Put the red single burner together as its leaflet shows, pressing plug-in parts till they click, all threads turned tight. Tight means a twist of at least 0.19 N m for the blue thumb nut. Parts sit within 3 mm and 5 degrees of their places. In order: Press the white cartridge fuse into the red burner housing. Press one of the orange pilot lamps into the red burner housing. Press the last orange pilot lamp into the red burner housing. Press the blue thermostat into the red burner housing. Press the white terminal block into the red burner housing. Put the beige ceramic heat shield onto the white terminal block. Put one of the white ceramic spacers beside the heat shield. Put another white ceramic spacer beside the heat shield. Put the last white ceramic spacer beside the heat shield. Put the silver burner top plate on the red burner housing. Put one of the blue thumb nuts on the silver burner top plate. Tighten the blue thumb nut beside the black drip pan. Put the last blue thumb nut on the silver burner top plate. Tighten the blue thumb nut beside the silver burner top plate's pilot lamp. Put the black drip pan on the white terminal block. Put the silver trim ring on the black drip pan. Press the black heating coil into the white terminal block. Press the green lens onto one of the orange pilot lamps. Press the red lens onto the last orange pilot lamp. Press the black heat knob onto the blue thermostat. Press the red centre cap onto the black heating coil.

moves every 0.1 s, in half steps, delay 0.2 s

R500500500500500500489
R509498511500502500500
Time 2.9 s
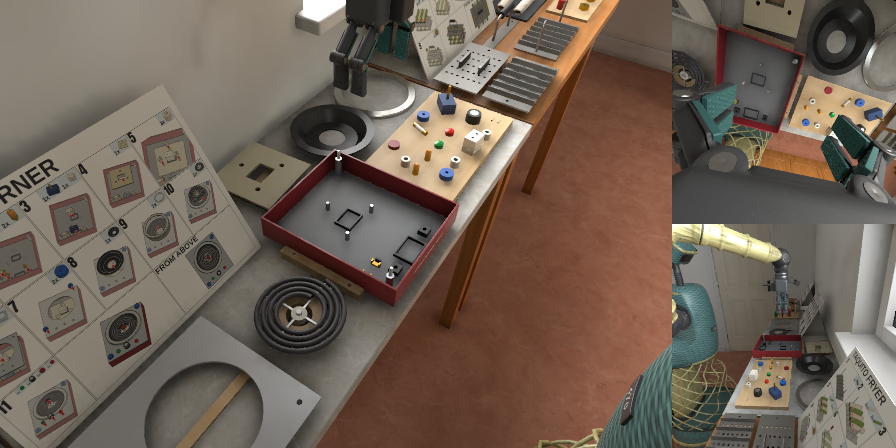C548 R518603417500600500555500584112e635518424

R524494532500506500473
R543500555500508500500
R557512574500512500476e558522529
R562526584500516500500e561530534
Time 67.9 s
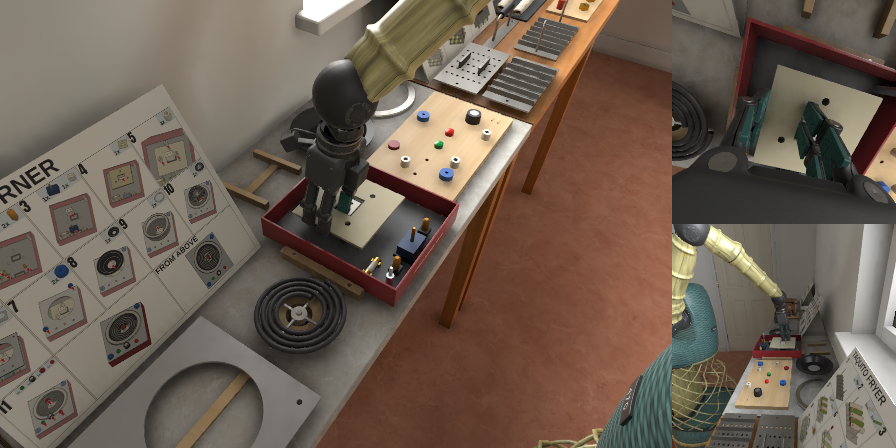C548 R502651391489599507555501583046e599518409

hold
hold
hold
hold
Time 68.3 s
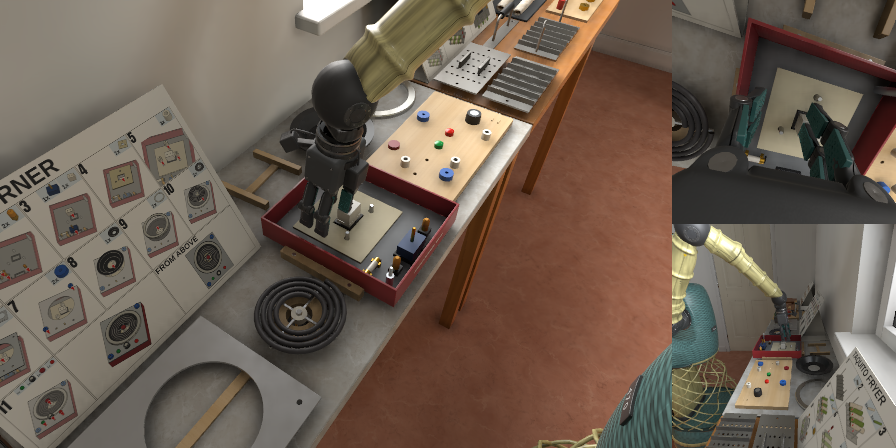C548 R502651391489599507555501583055e599518408

R511478514500498500497
R522460531499496498489
R541462559498492497500e569508550
R552478581498486494493e580522567
R559490593497484492500e581530572
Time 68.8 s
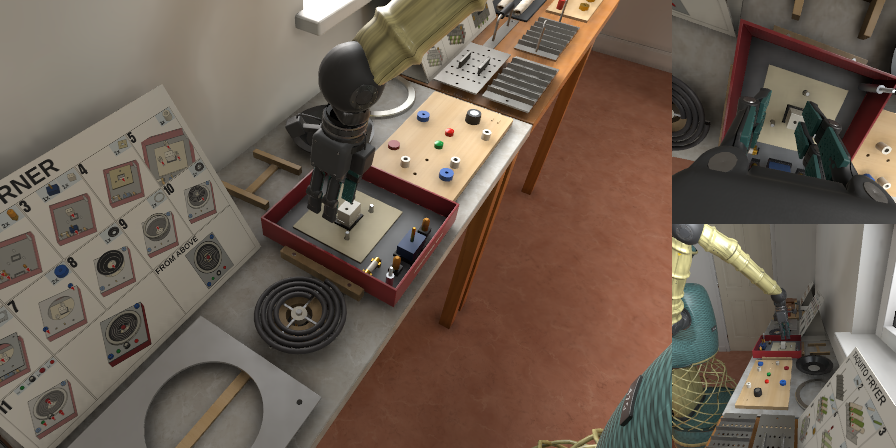C548 R506645397490599506553501585044e608518414

R563496595495484491493e578534569
R563500595495484491500e575536561
R560504595498482491500e571536554
R559510590498484491500e563536545
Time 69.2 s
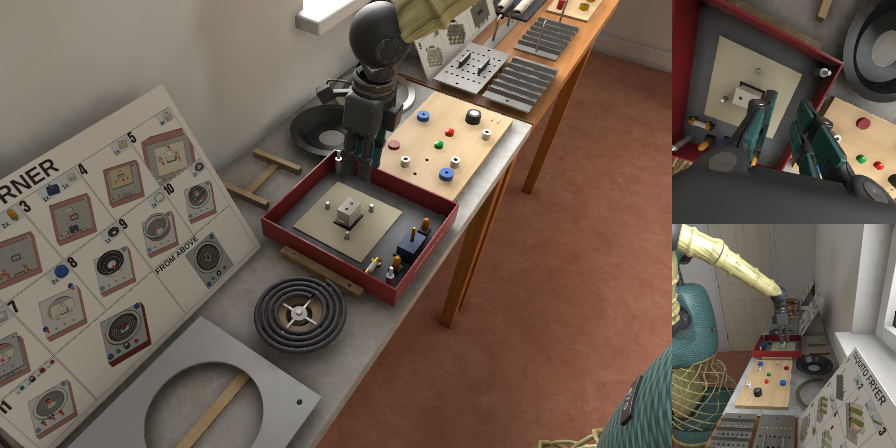C548 R518644415494600502543501590029e622523426

R553514583500486493500e552532538
R540520562501490494500e534526527
R524522537
R511520514500498497500
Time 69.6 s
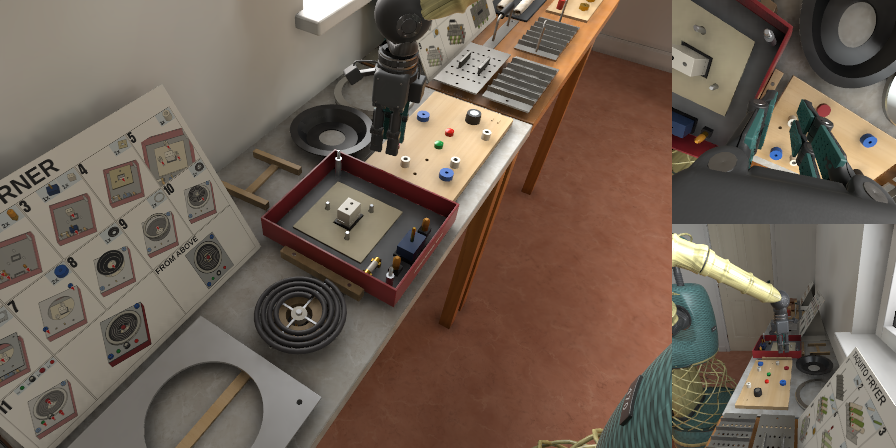C548 R530646434498600500533501594029e636531436

R504514505
hold
hold
hold
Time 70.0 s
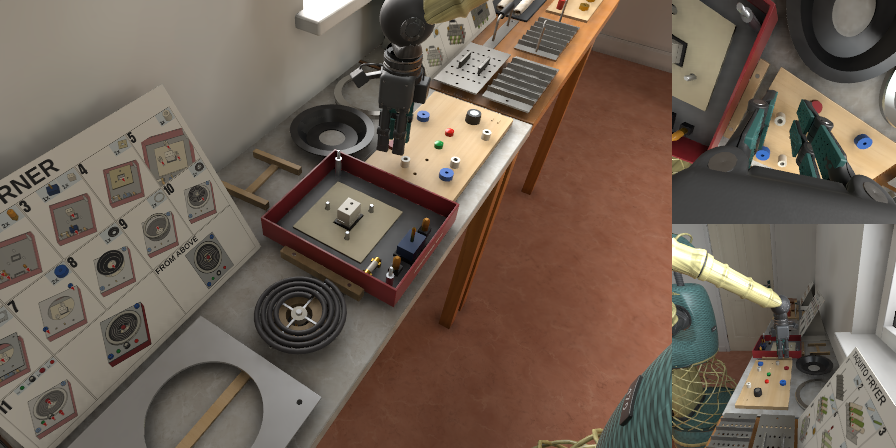C548 R532650437500600500532500595029e638534439

hold
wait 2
R509512495
R518526494
R516532495
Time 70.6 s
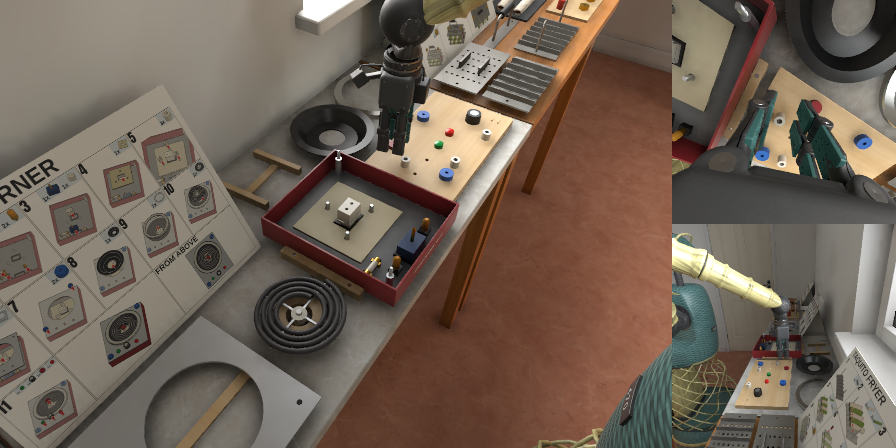C548 R533651437500600500532500595029e638534439

R509532498e496510508
R504524499e493510508
R502516499e494506505
R499508498e496504501
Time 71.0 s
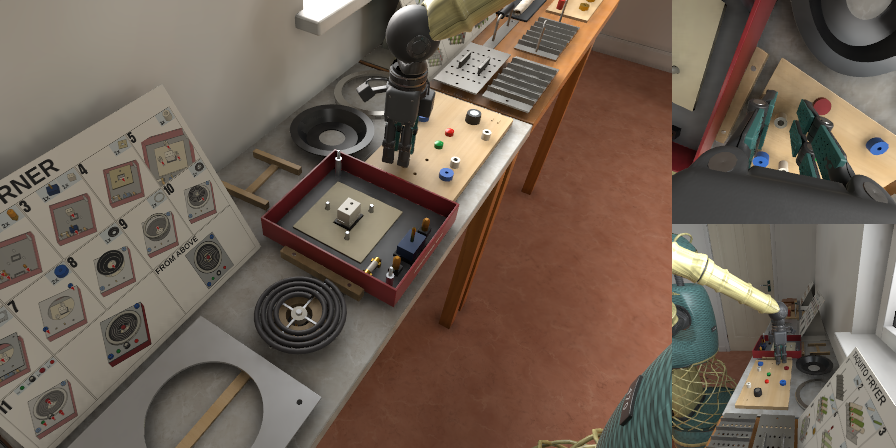C548 R535657436500600500532500595029e637535440

R499504498e497502500
Re498502501
R502500499500500500482
hold
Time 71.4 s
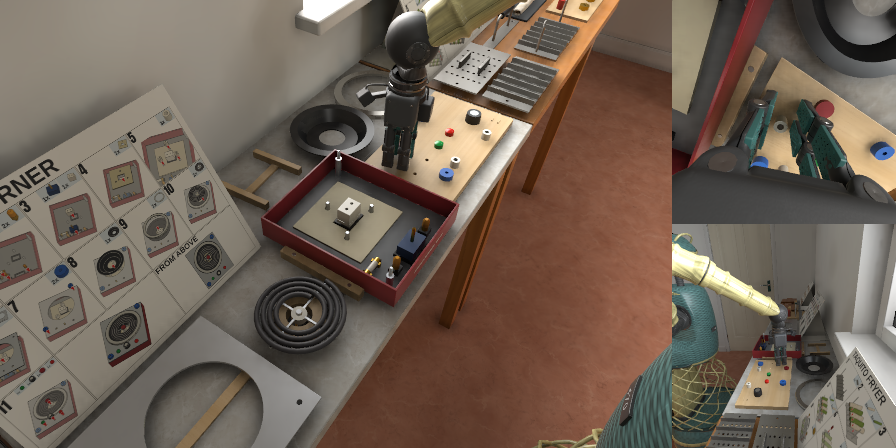C548 R535658436500600500532500595029e637536440

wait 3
R499498498500500500494
hold
hold
R500500500
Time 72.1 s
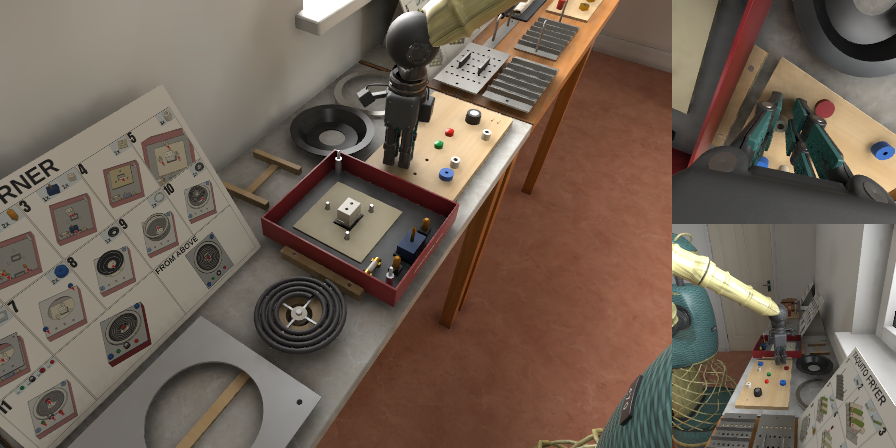C548 R535658436500600500532500595016e637536440

R499496498
R495474496
R486450488
R461442469e481478479
R438448452e449478473
R419468441e426480469
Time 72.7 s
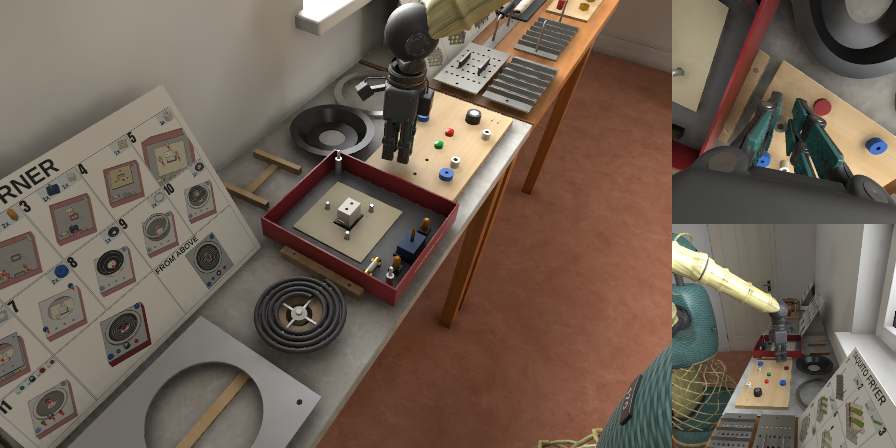C548 R533652435500600500532500595016e636533438

R413484436e416488469
R413494436e410494468
R413500436e412498467
R417506438e416504469
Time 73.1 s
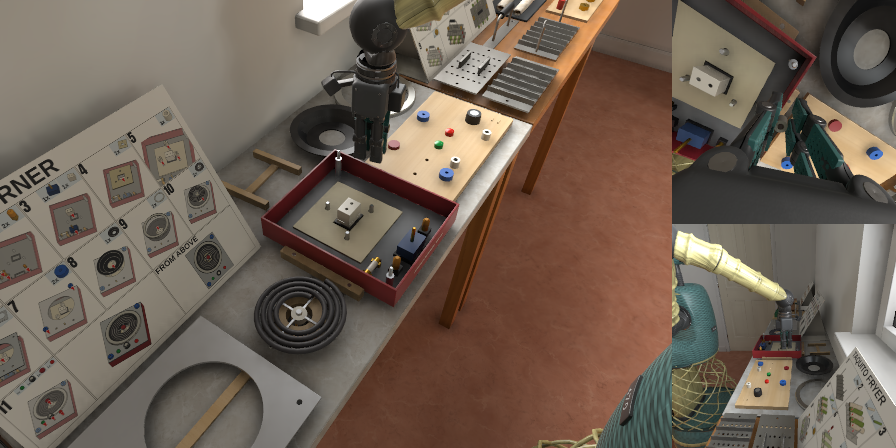C548 R518646424501600500532500595016e623530432

R426508443e422506471
R445510459e443506478
R465512474e462508486
R482510486e481508495
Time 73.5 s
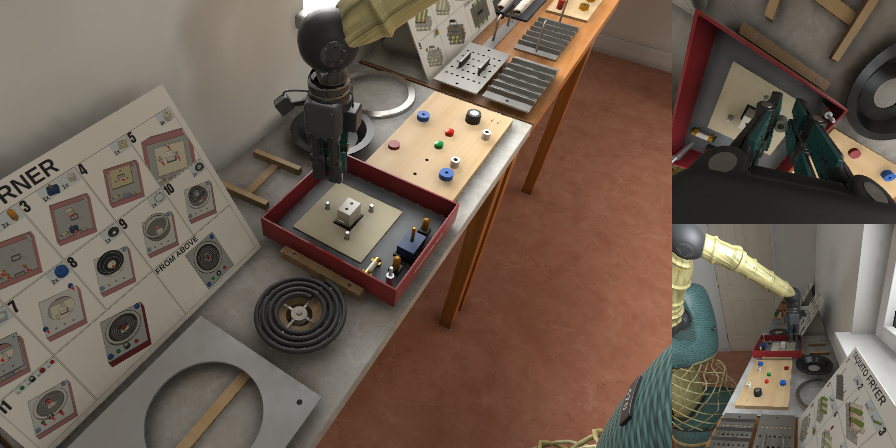C548 R501646411501600500532500595016e605530425

R492510493e490506500
R499506498500502500500e496504501
hold
hold
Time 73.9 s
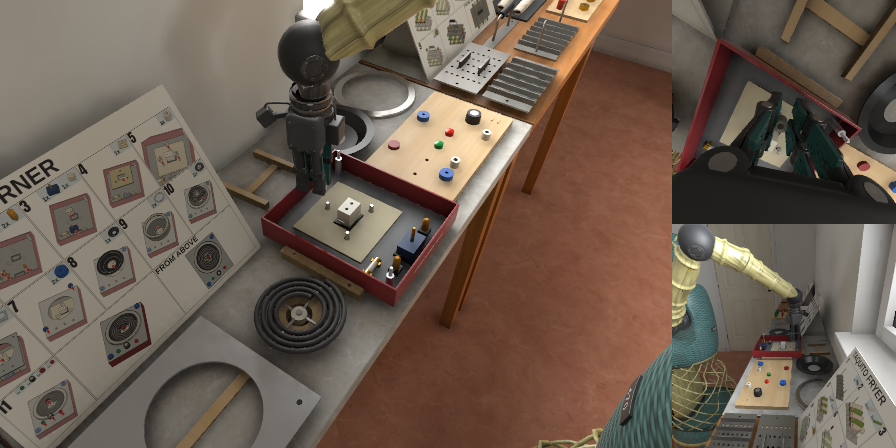C548 R495649407500600500532500595016e599531423

hold
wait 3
R506510498500498500500
R511520494
R512526493
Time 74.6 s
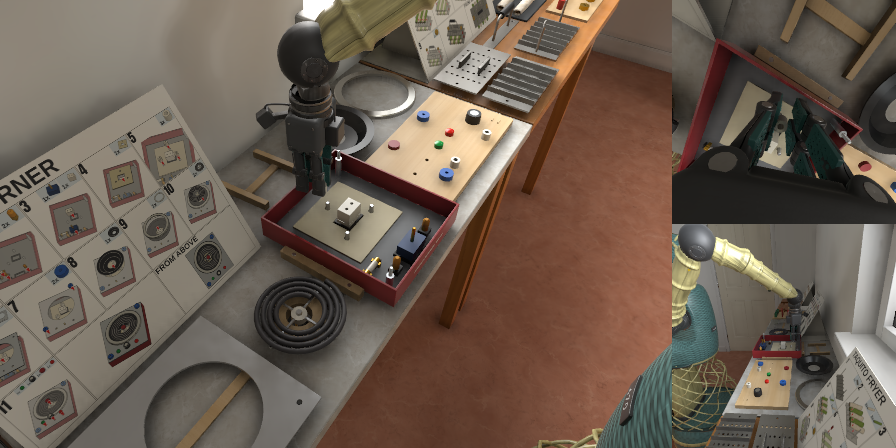C548 R496649407500600500532500595016e599531423

R509526495
R504526499
R502524499
R500518500
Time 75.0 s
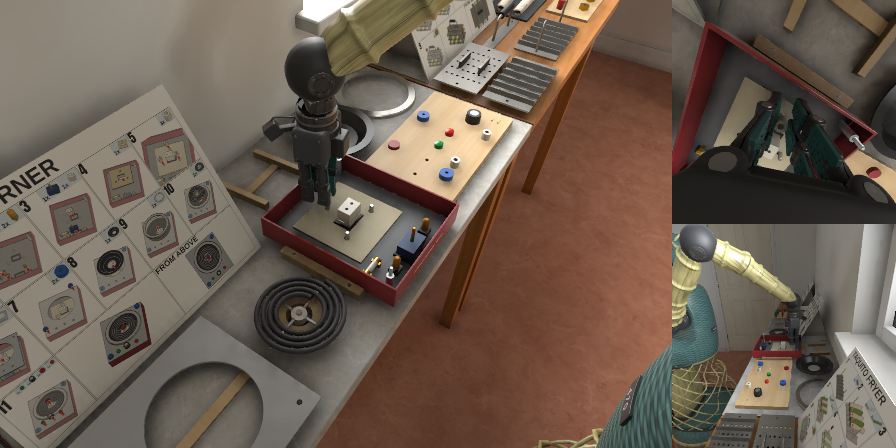C548 R498655406500600500532500595016e598532424

R500512500
R500506500
R500506500
hold
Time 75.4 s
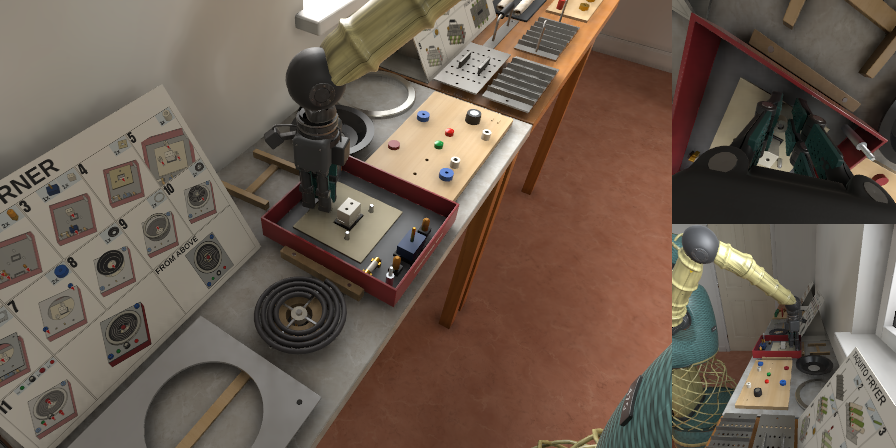C548 R498658406500600500532500595016e596533424

hold
R500500500
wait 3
R500500500500500500510
R500500500500500500507
hold
hold
